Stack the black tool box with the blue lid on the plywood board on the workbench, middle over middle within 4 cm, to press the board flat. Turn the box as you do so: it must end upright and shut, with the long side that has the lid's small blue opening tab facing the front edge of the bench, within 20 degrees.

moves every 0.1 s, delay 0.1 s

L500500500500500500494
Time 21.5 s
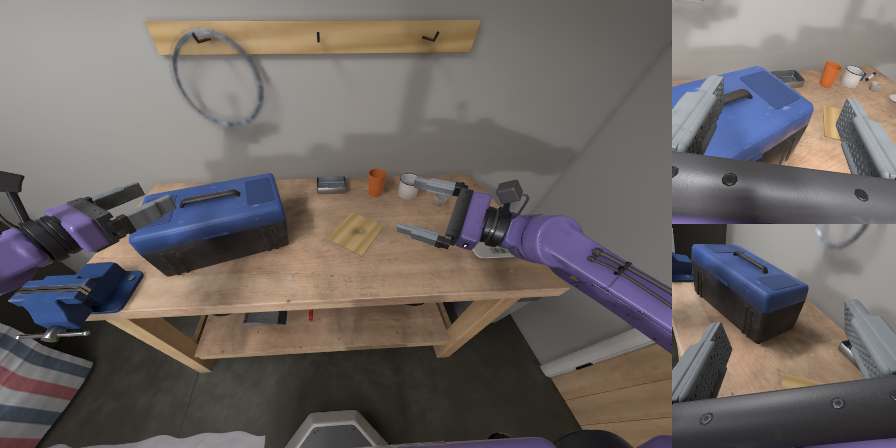C545 R536573336413507549542458580094e634584244 L412569338547513588588495454094e371600216

L499503504499502501500
L498507511498506503493
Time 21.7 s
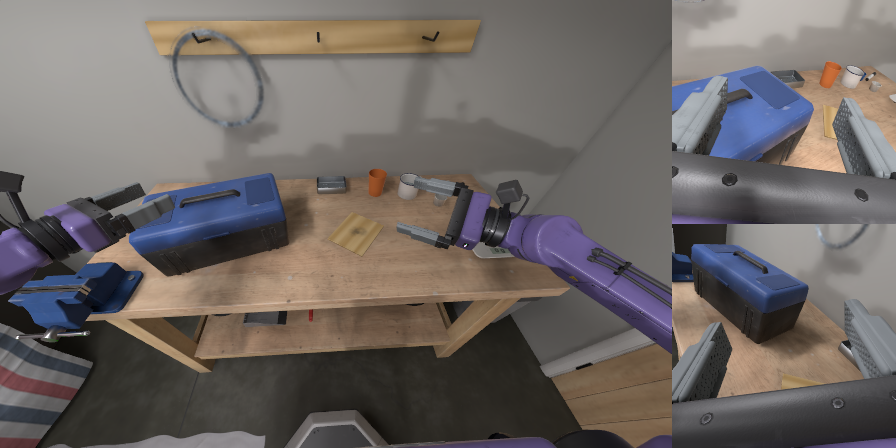C545 R536573336413507549542458580094e634584244 L412569338547513587588495454088e371600216

L497513520496511505500
L497517527495515507494
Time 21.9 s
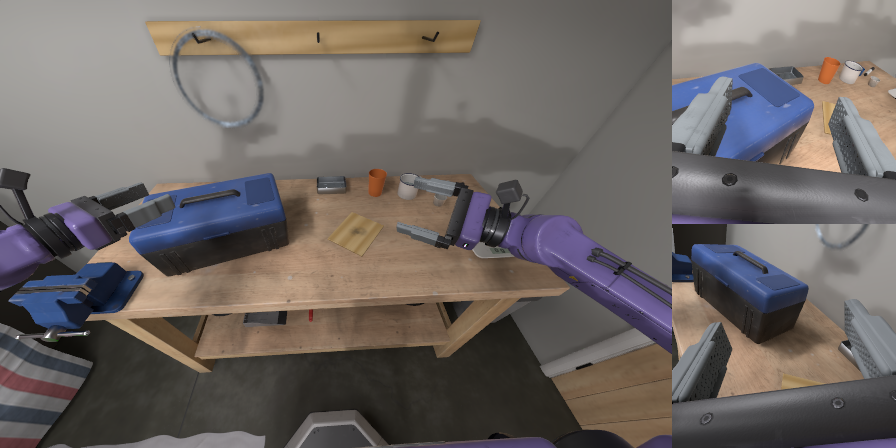C545 R536573336413507549542458580094e634584244 L412571340550515585587496450081e370599218

L496521530494517509500
L494522531494517509494
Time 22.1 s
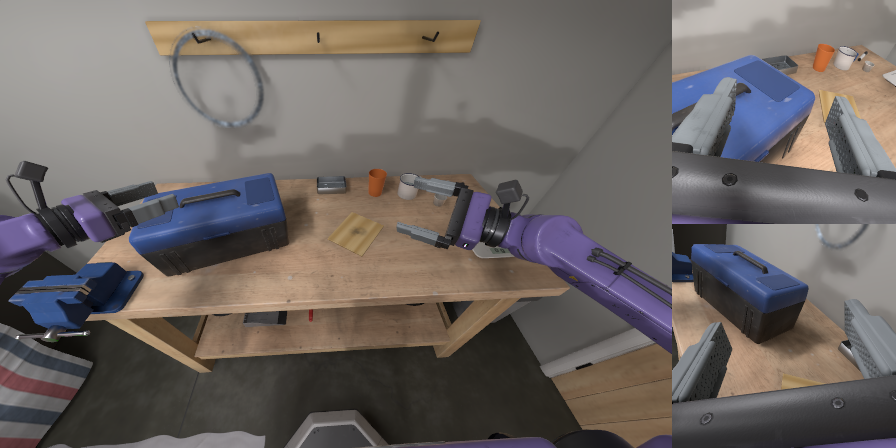C545 R536573336413507549542458580094e634584244 L411574345557520580582498442075e369594222

L493522531494518509500
L493522532494518509493e501432544
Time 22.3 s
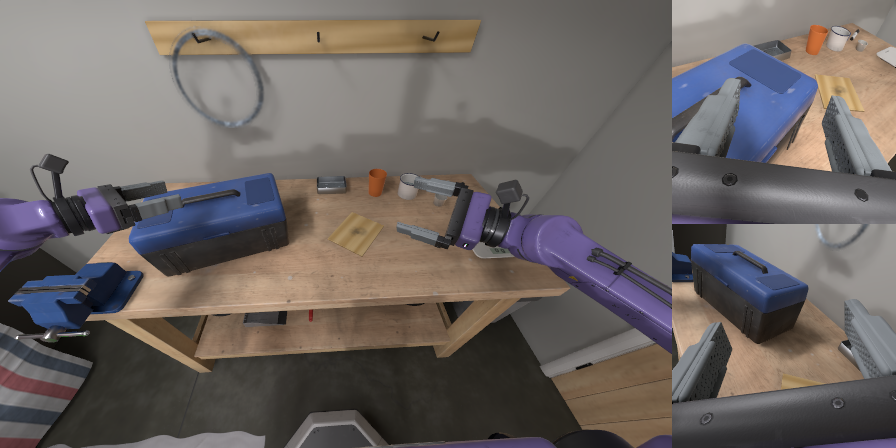C545 R536574336413507549542458580094e634584244 L411578350564527572575500434069e367587228

L492521532494518510500e509435550
L494521533494517510500e516448557
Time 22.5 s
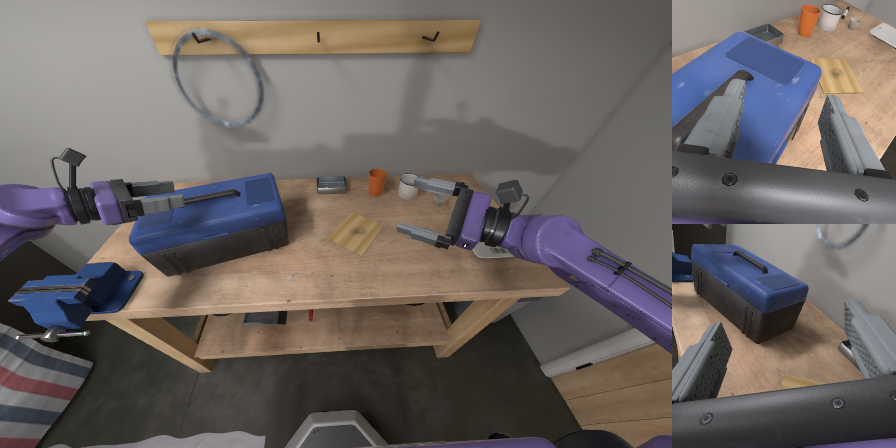C545 R536573336413507549542458580094e634583244 L409582356570533563567501426062e366574236

L494520533495518509500e522464563
L494521533495518509500e527480567
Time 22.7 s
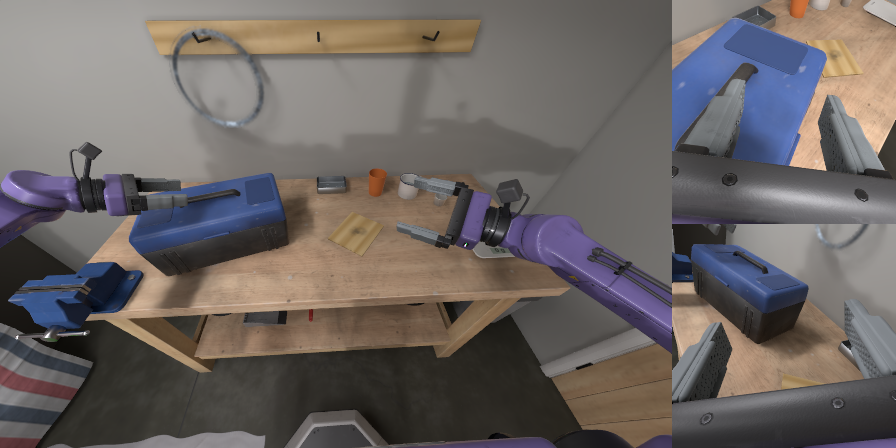C545 R536573336413507549542458580094e634584244 L408586362574540554559502419062e369564245

L493521532494518509500e532495570
L493522532494517509497
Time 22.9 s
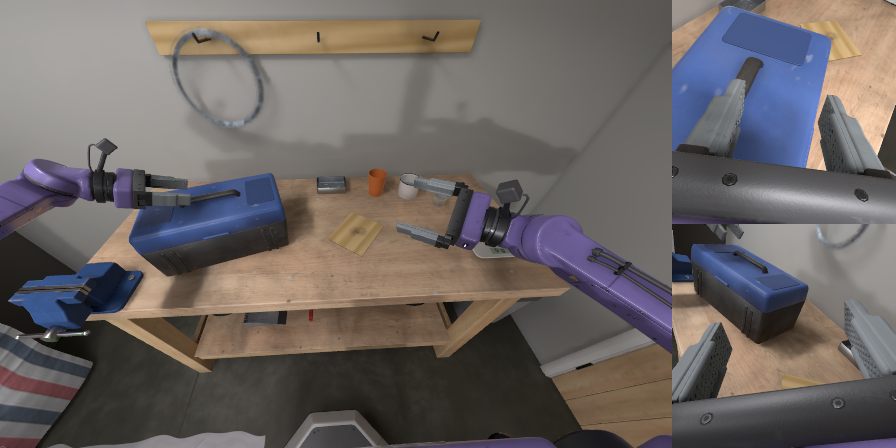C545 R536573336413507549542458580094e634583244 L406589367577546544549502413062e373560257

L493521530495514507497
L494518528497509505500
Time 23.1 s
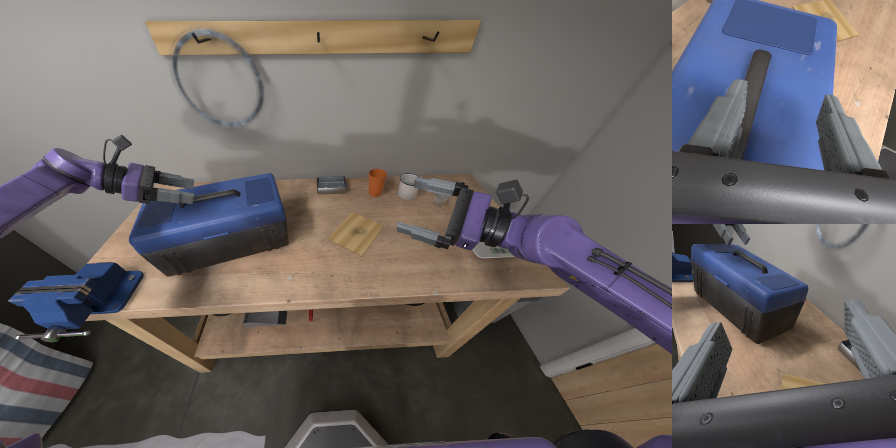C545 R536574336413507549542458580094e634584244 L405593373579551534539500408059e380560269

L496512521499505503500
L497506512
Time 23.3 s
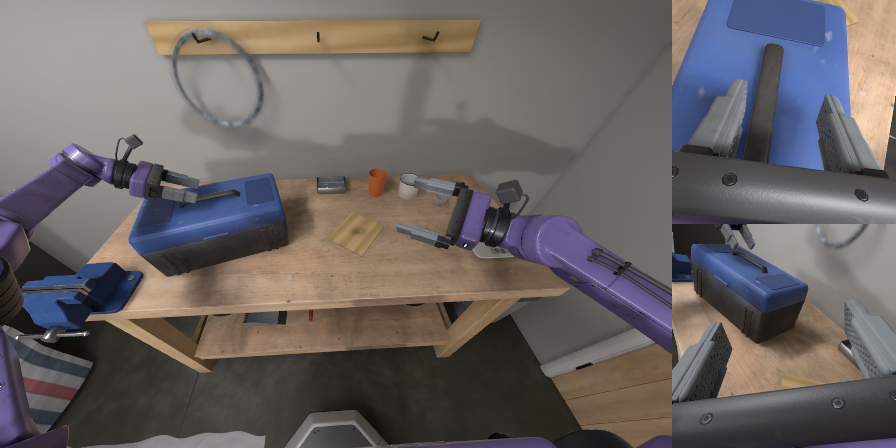C545 R536574336413507549542458580094e634584243 L404597377579554528534500406059e388563281

hold
hold
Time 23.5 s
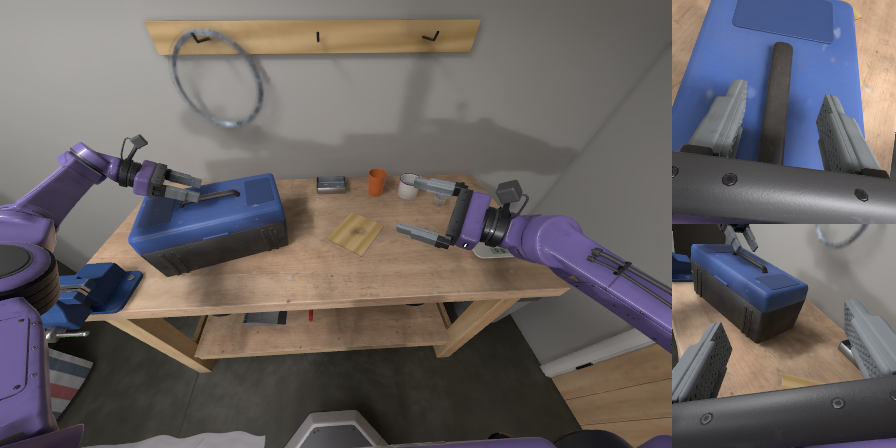C545 R535574336413507549542458580094e634583243 L404598379579554527533500405059e393566286

hold
hold
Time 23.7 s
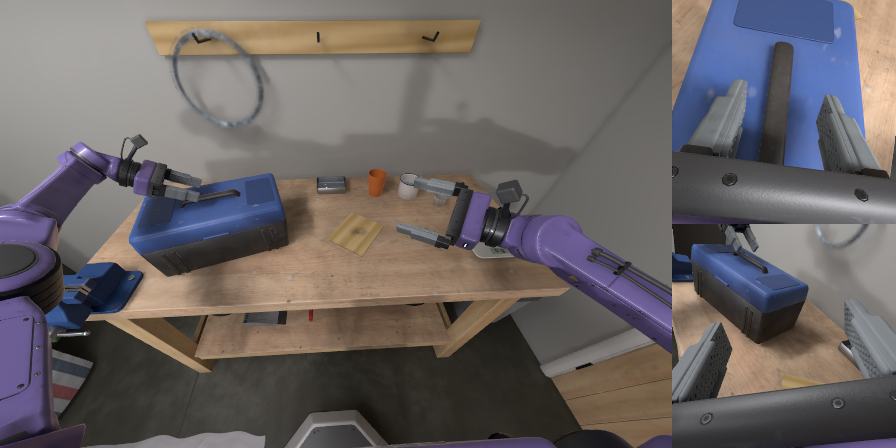C545 R536574336413507549542458580094e634583244 L404597380579554528533500406059e394567288

hold
L505505502
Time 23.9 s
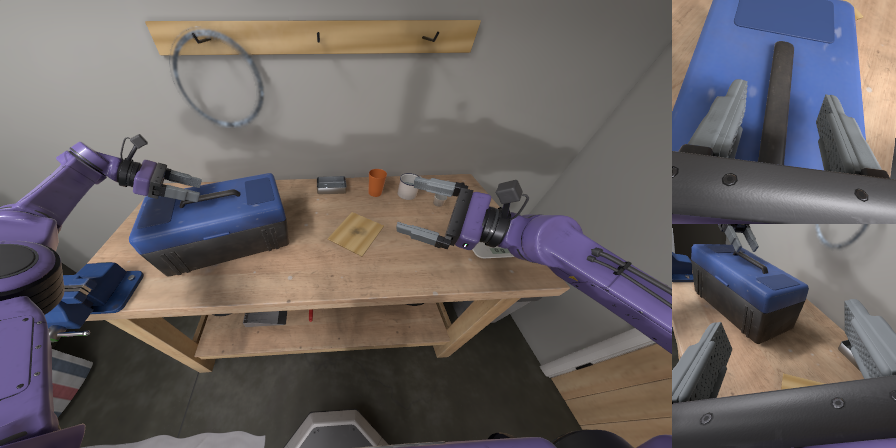C545 R536574336413507549542458580094e634583244 L404598380579554528533500406059e394567287

L510510504500499500500
L514514506e497506500
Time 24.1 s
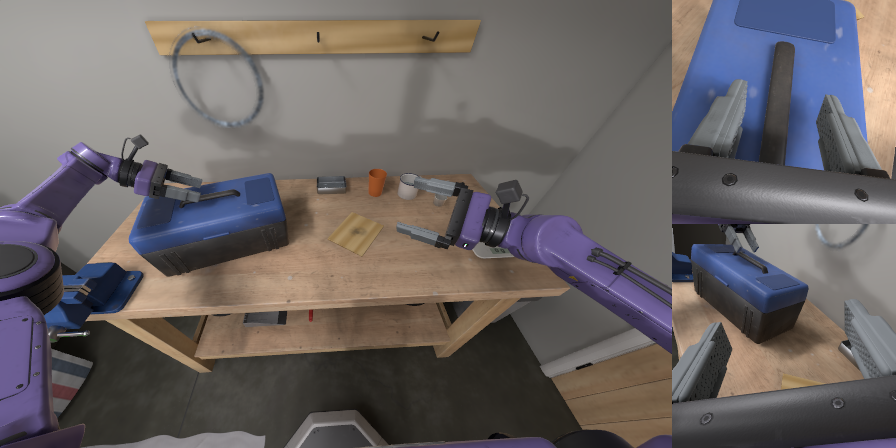C545 R536574336413507549542458580094e634583244 L405598380579554528533500406059e394567287

L513515506e497508499
L510513505
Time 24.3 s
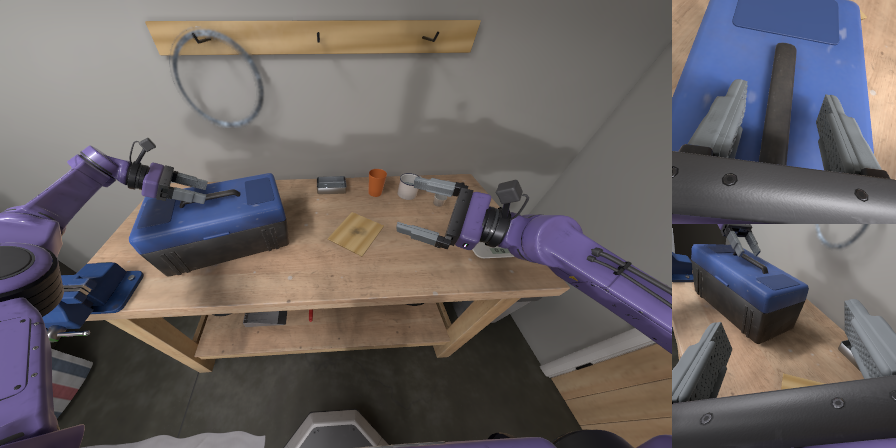C545 R536573336413507549542458580094e634583244 L407601381579554528533500406059e393567287

L506510503
L503506501
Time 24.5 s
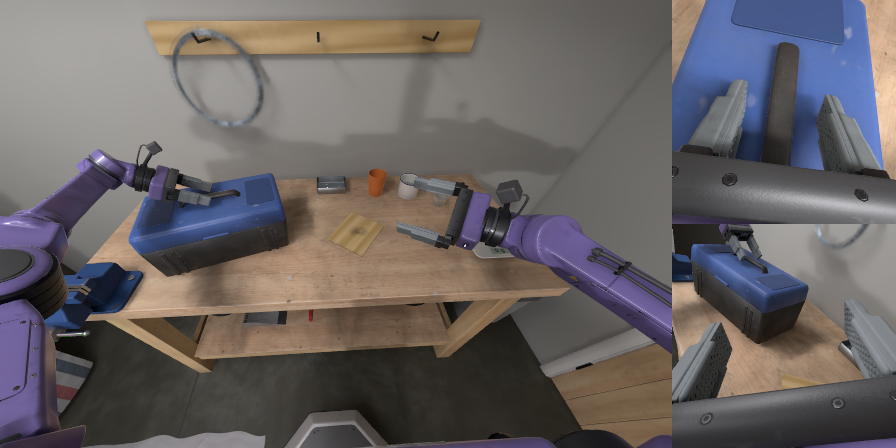C545 R536574336413507549542458580094e634583244 L409603382579554528534500406059e393569287

hold
hold
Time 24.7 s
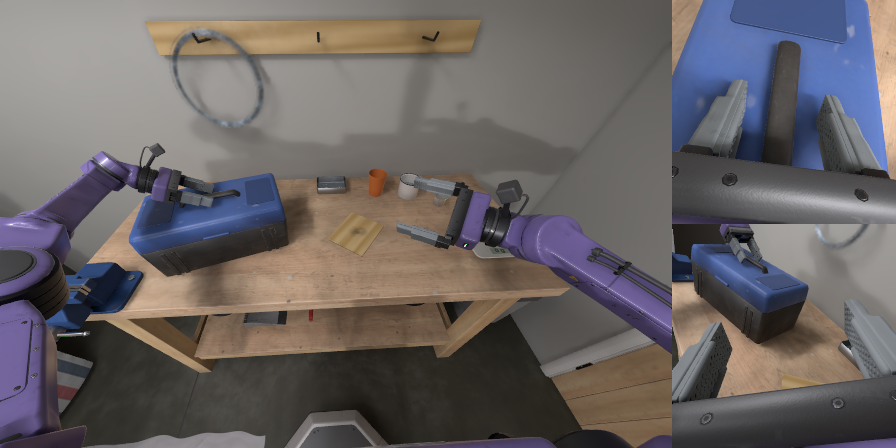C545 R536574336413507549542458580094e634583244 L409604382579554528534500406059e393569287

L500500500500500500460
L500500500500500500460
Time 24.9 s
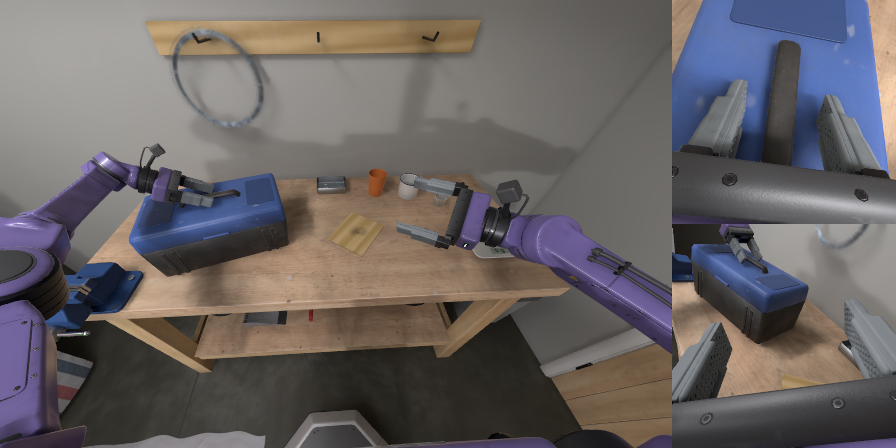C545 R536574336413507549542458580094e634583244 L409604382579554528534500406058e393569287

L500500500500500500460
L500500499500500500479
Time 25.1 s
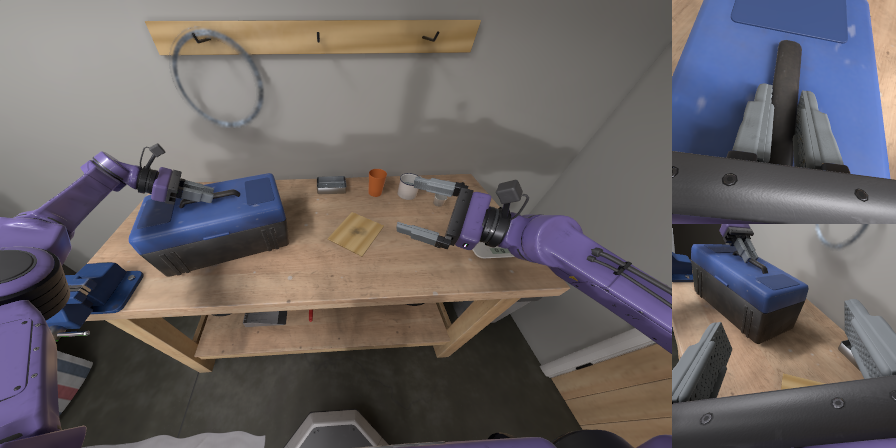C545 R536574336413507549542458580094e634584244 L409604382579554528534500406022e393569287

L500499499
L500493500
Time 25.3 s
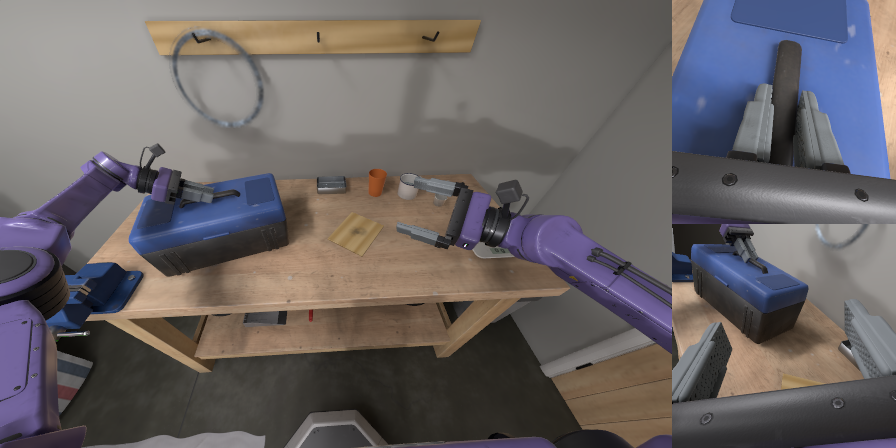C545 R536574336413507549542458580094e634584244 L409604382579554528534500406022e393569287

L500486500
L500476499
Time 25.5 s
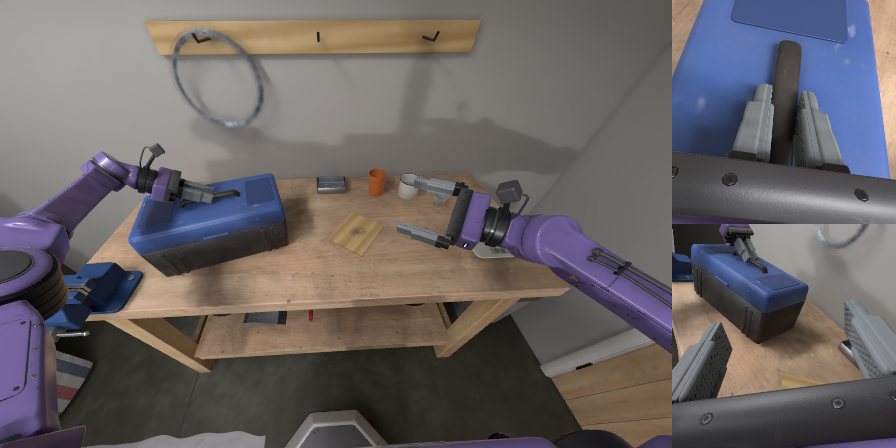C545 R536574336413507549542458580094e634583243 L409604382579555528534500406022e393569287

L501468499
L502470497
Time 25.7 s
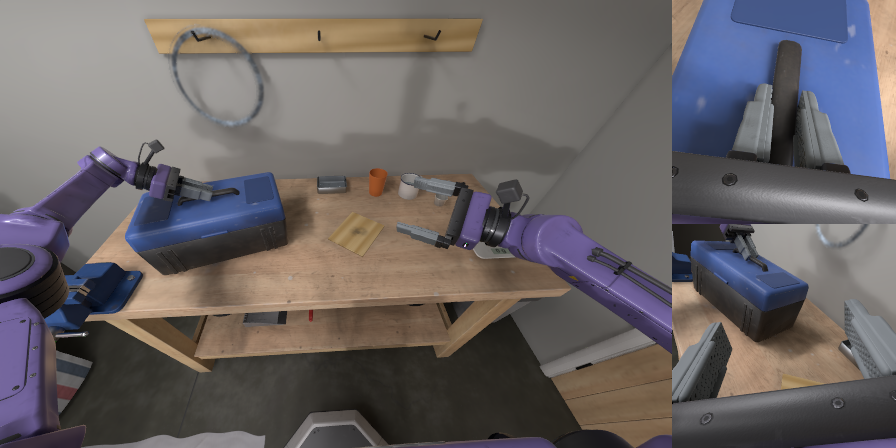C546 R536574336413508549542458581094e635583242 L410602381578556527534499406022e394568286

L501477496
hold
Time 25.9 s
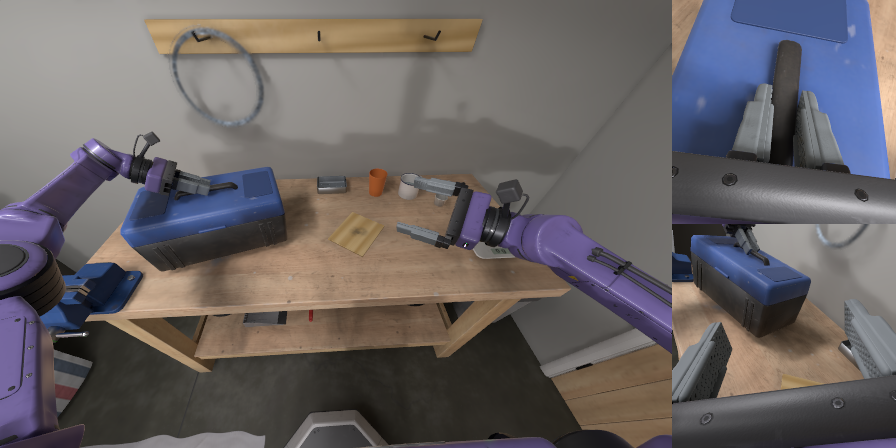C545 R536574336413507549542458580094e634583243 L410597382578555528534500406022e394566286

hold
hold
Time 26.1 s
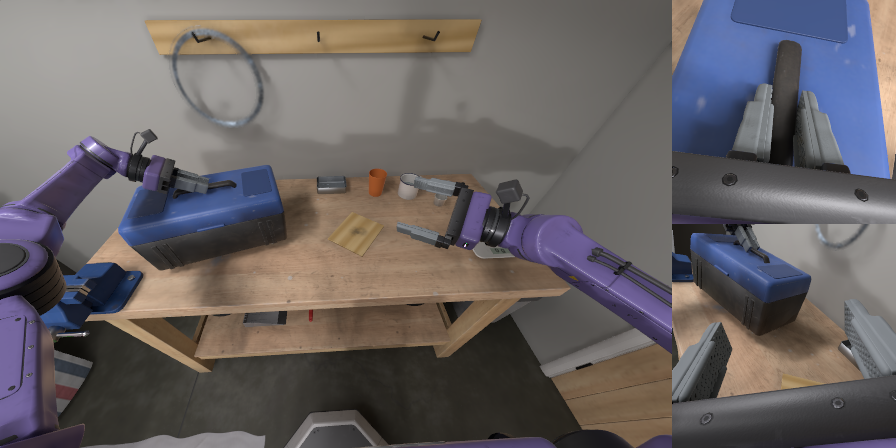C545 R536574336413507549542458580094e634583243 L409596382579555528534500406022e394566287

L511494498
L524494497500501499500
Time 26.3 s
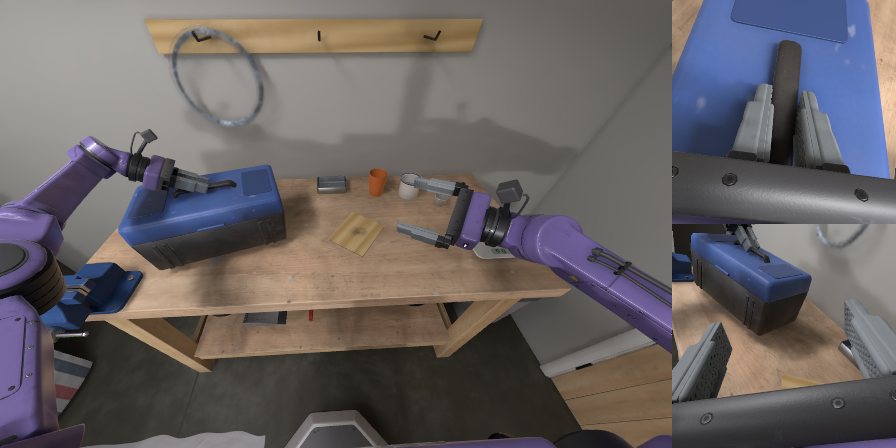C546 R536574336413508549542458580094e635583243 L409596382579555528534500406022e395566286

L541493498500502499500
L552493498500504499500
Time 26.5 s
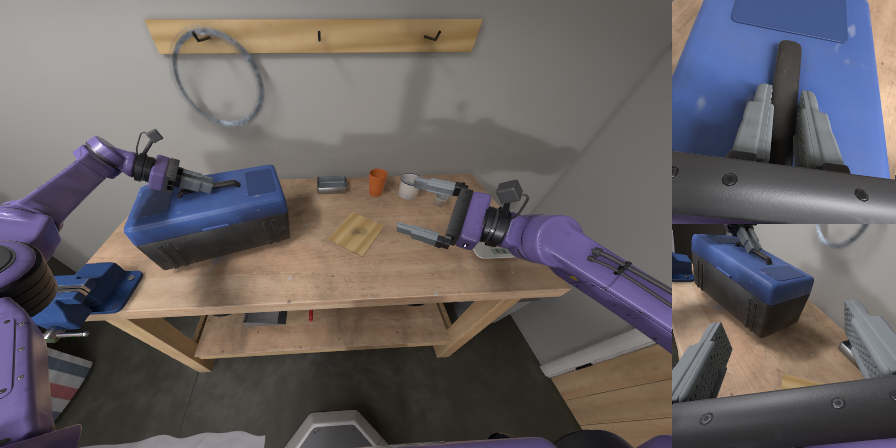C545 R536574336413507549542458580094e635583243 L414596382578555529535500406022e393565285

L561494499
L566494499501504499500
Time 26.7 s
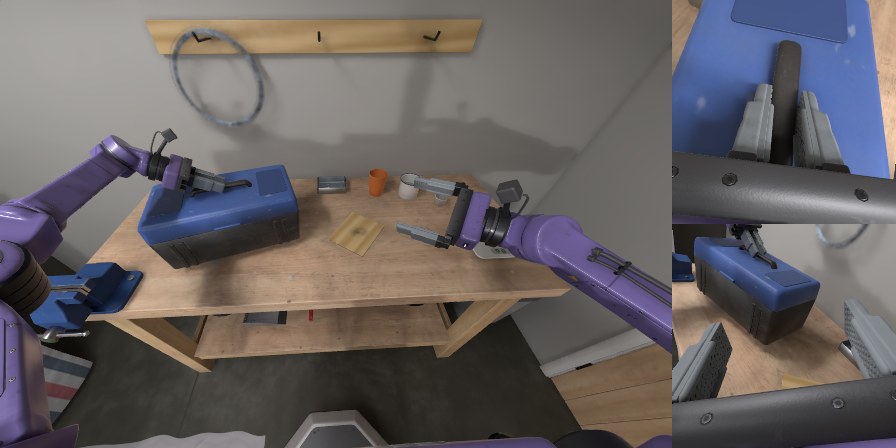C545 R536574336413507549542458580094e635583243 L423596383579555527533500406022e392563284

L568494498501504499500
L568493498500505499500
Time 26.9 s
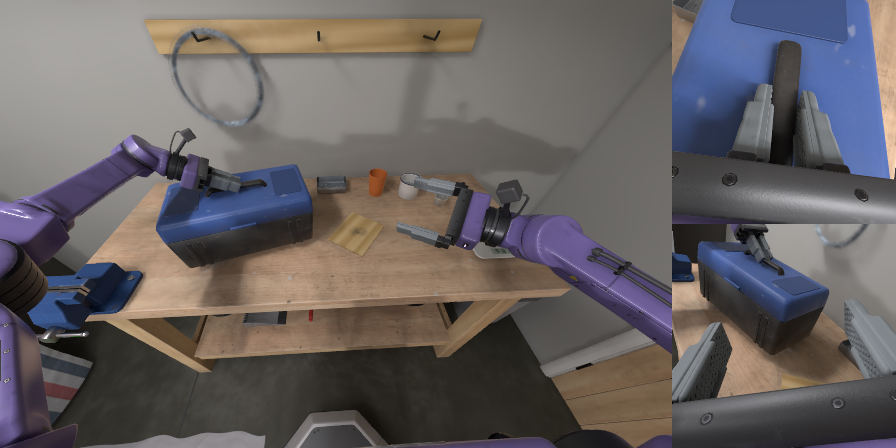C545 R536574336413507549542458580094e634583243 L434596383579555527532500405022e392562284

L568494499
L568494500500504500500
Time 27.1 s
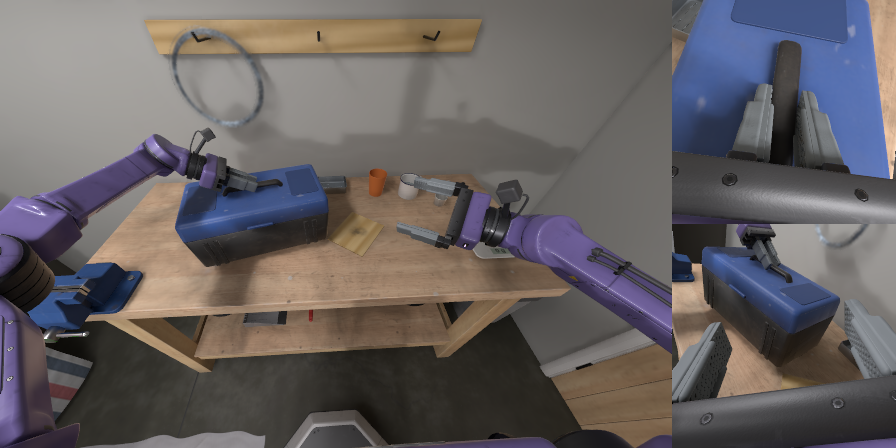C545 R536574336413507549542458580094e634583243 L446596384580555525530500405022e394562285

L569495500501504499500e521505517
L569494499501505499500
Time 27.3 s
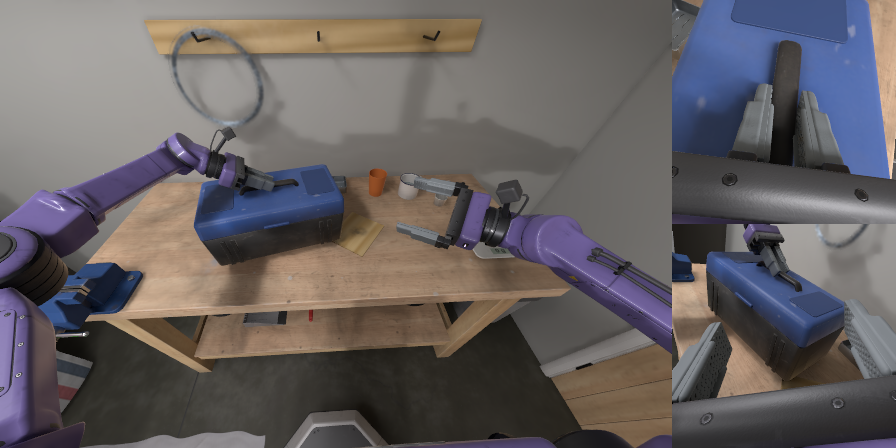C545 R536574336413507549542458580094e634583243 L458596384580555524529500404022e397561288

L568495499
L568494500500504499500
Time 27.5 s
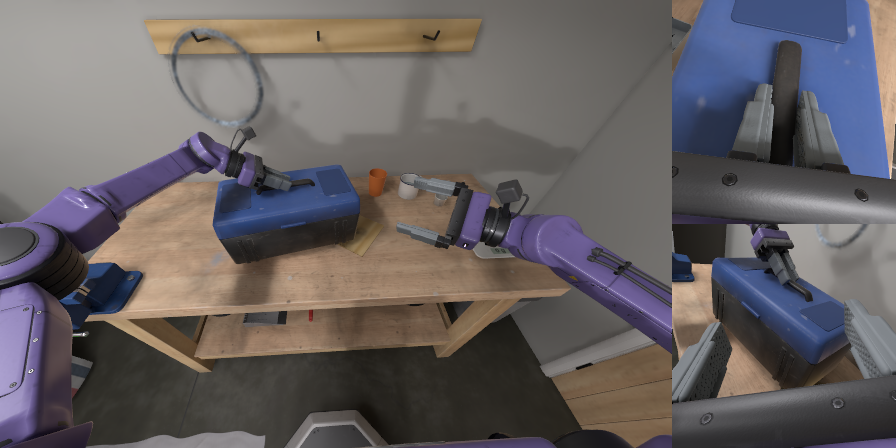C545 R536574336413507549542458580094e634583243 L470596385581555522527500404022e401562290

L567494500500504500500
L567494500500504500500
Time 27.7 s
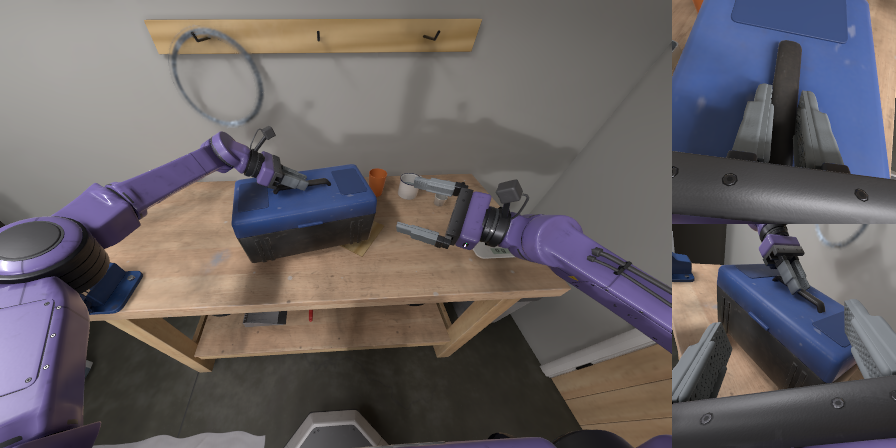C545 R536574336413507549542458580094e634583243 L482596385581555521525499403022e406562294

L568495500501503500500
L567495500501503499500
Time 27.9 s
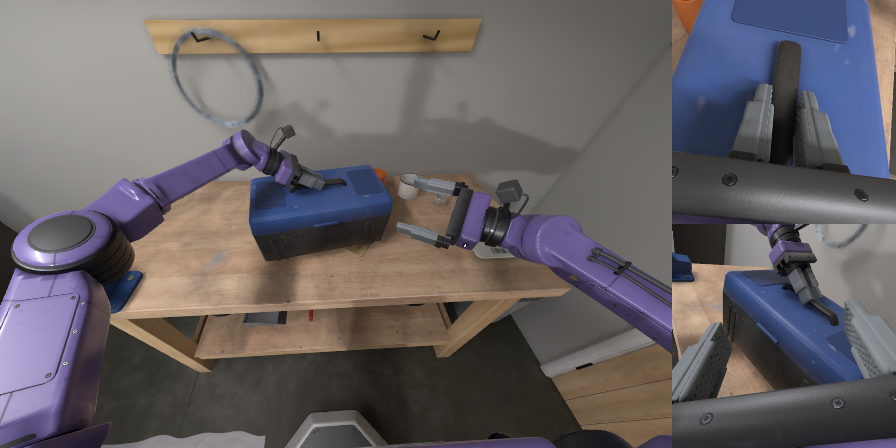C545 R535574336413507549542458580094e634583243 L493596386581555519523499403022e413563297

L565497500501503499500
L560501500501503499500
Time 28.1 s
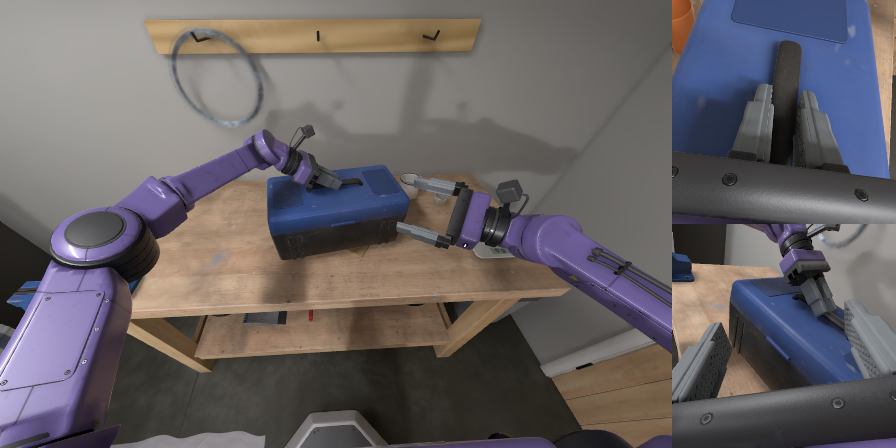C545 R535574336413507549542458580094e634583243 L505596386582555518522499402022e421563300

L546508500
L530515499
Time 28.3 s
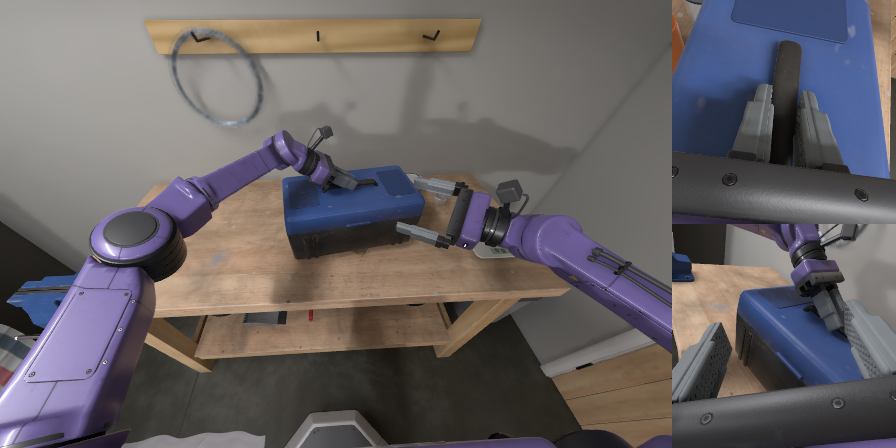C545 R535574336413507549542458580094e634583243 L516597387582554517520500402022e430565302

L513515499500501500500
L503511499
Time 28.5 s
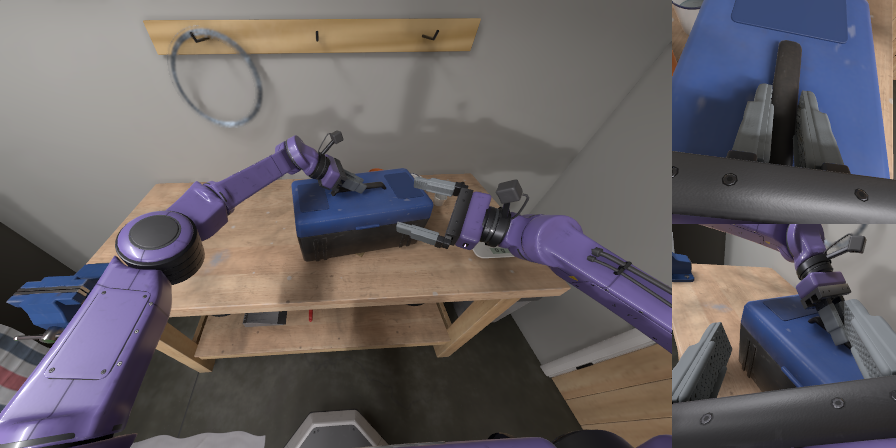C545 R535574336413507549542458580094e633583243 L521601387582554516520500402022e436568302

L499504499
hold
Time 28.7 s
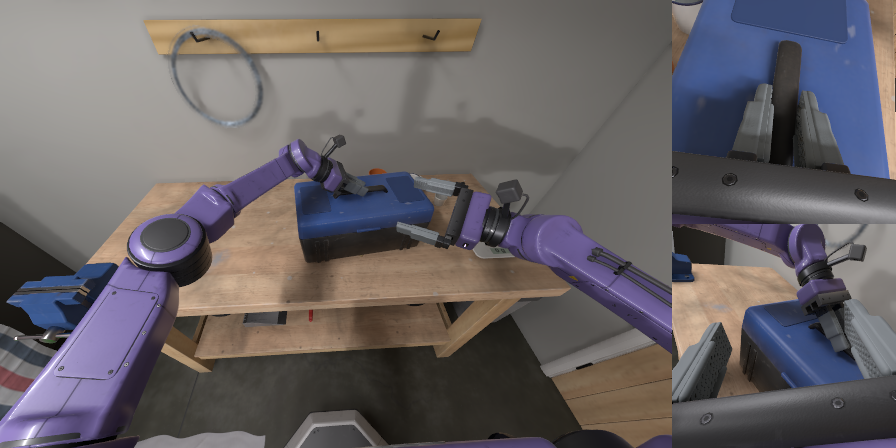C545 R535574336413507549542458580094e634583243 L522603387583554515519500402022e439570303

L499501498
hold
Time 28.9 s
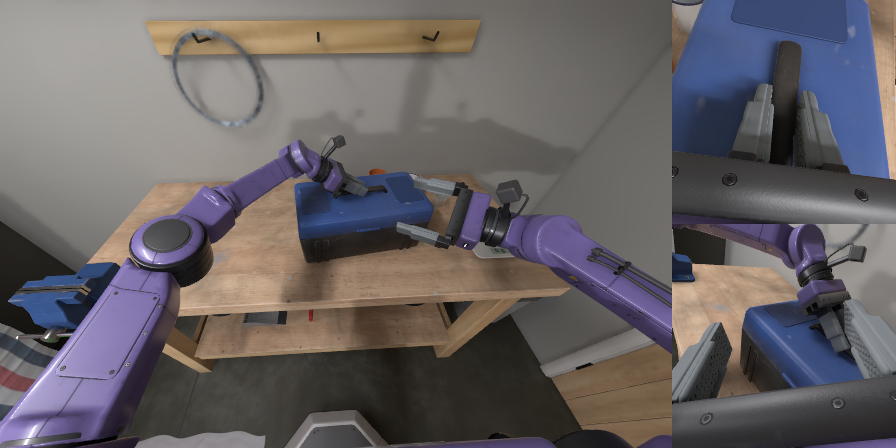C545 R535574336413507549542458580094e634583244 L522603388583554516519500402022e439570303

hold
L500502499500500500538
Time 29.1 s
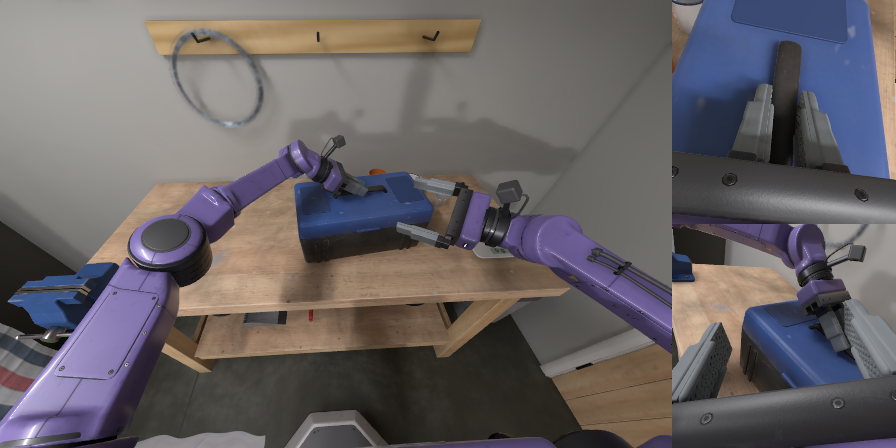C545 R535574336413507549542458580094e634583243 L521603387583554516519500402022e439570303

L500500499
hold
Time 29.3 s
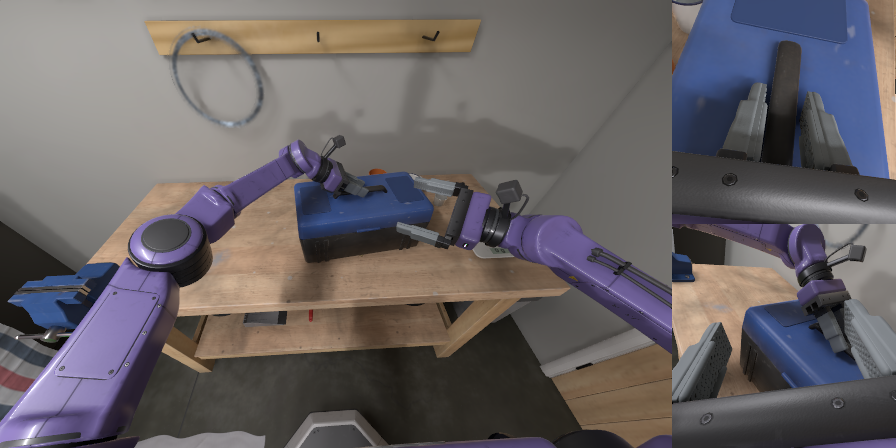C545 R536574336413507549542458580094e634583244 L522603387583554516519500402045e439570303

L499497499
L493487498500500501500
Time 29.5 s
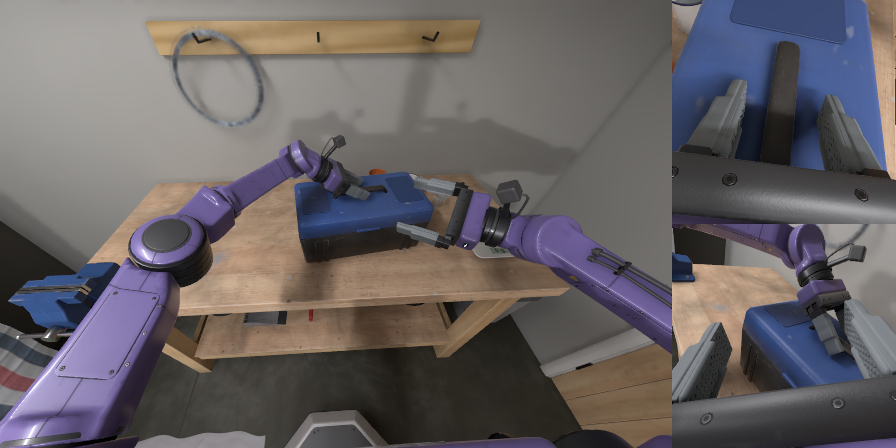C545 R536574336413507549542458580094e634584244 L522603387583554516519500402060e439570304

L485474495
L474462488500500502500
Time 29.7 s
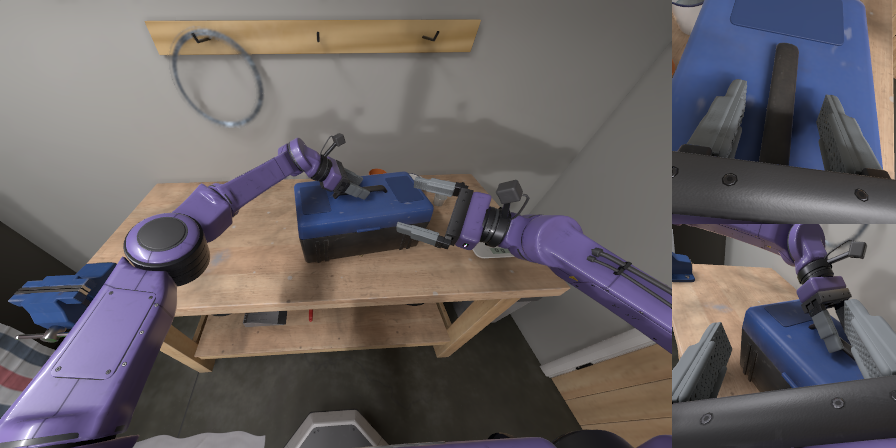C545 R536574336413507549542458580094e634584243 L520600387582555516519500402060e438569303

L466457481500500502500
L464459477499500502500
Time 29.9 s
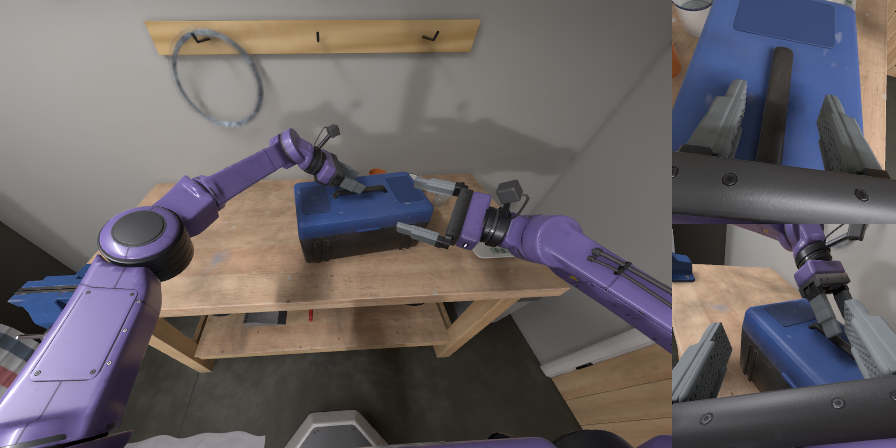C545 R535574336413507549542458580094e634583243 L516593385582555516519500402060e433565302

L468467478499500502500
L480480485
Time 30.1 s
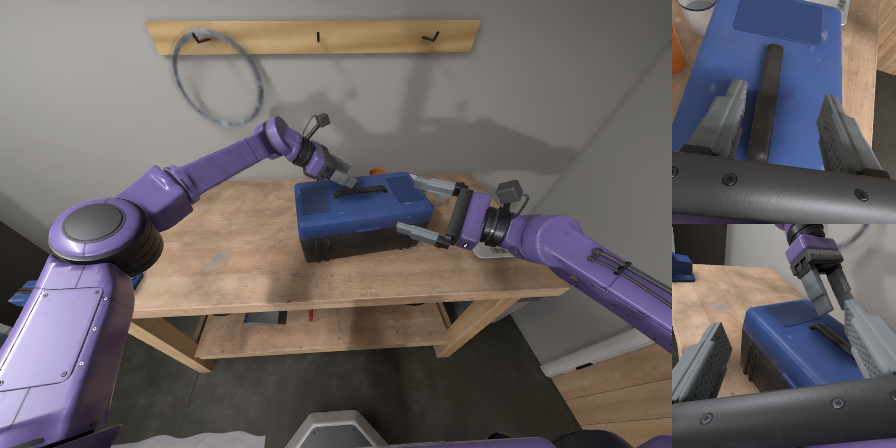C545 R536573336413507549542458580094e634584244 L510586381581556516520500402060e425559300

L491491492
hold
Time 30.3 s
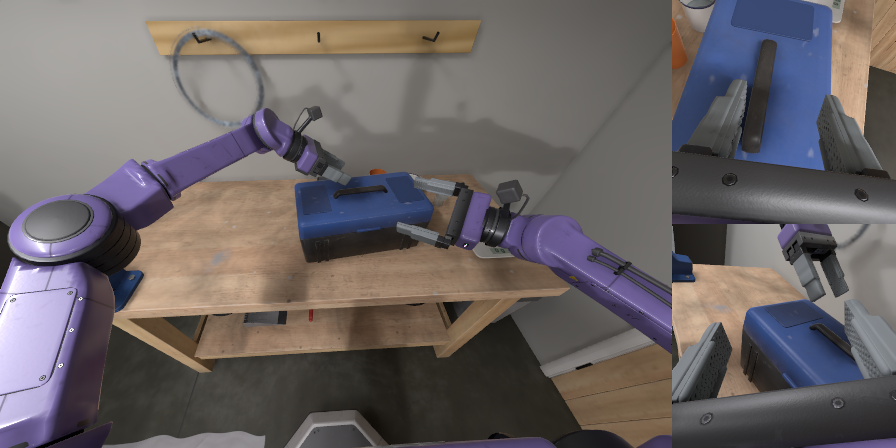C545 R536573336413507549542458580094e634584244 L506583379580557516520500402060e420556298

hold
hold
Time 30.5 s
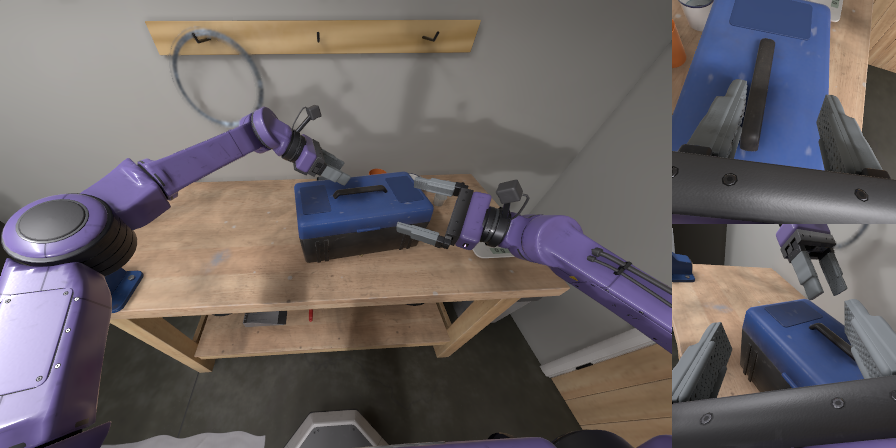C545 R536574336413507549542458580094e634583244 L506583378580557516519500402060e418556298

hold
hold
hold
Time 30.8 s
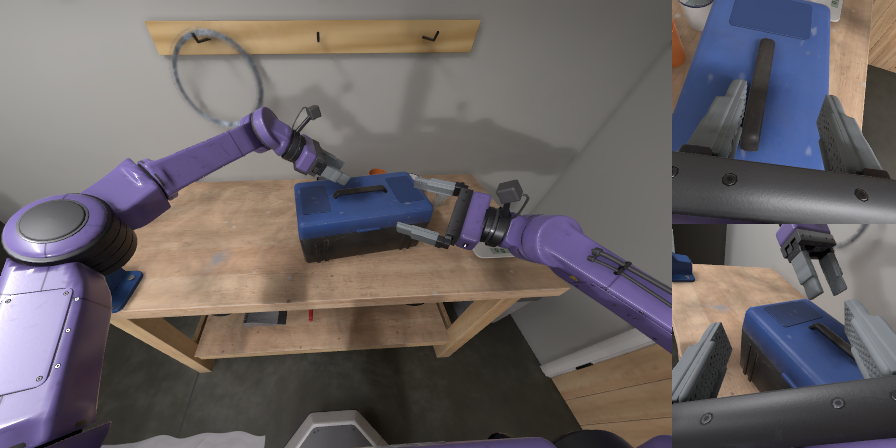C545 R536573336413507549542458580094e634583244 L506583378580557516519500402060e419556298

hold
hold
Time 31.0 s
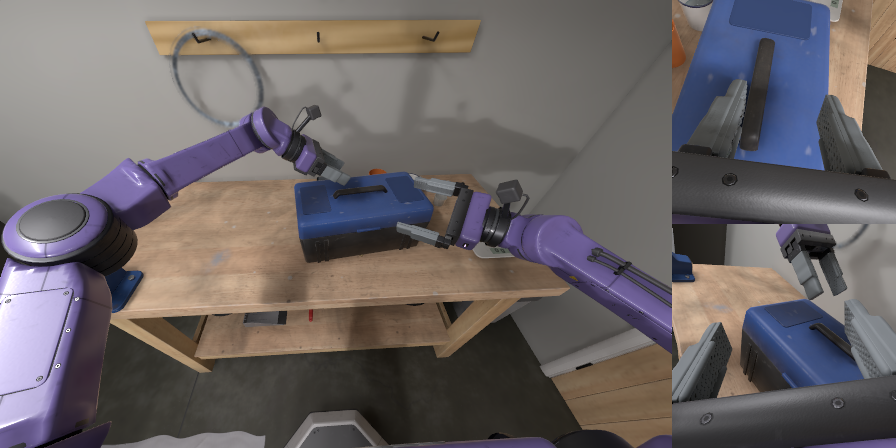C545 R536573336413507549542458580094e634583244 L506583378580557516519500402060e419556298

hold
hold
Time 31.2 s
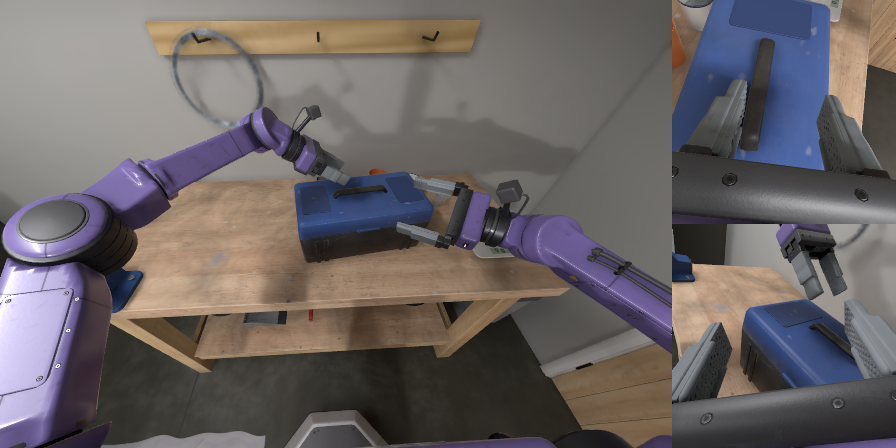C545 R536574336413507549542458580094e634583244 L506583378580557516519500402060e419556298

hold
hold
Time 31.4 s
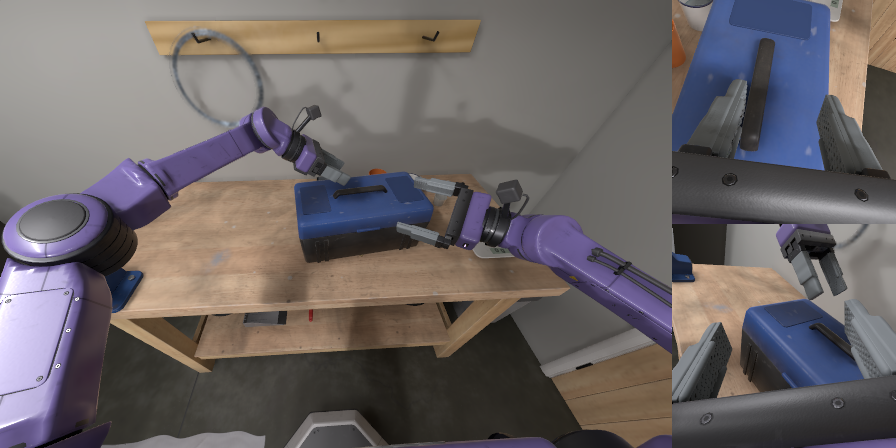C545 R536573336413507549542458580094e634583244 L506583378580557516519500402060e419556298

hold
hold
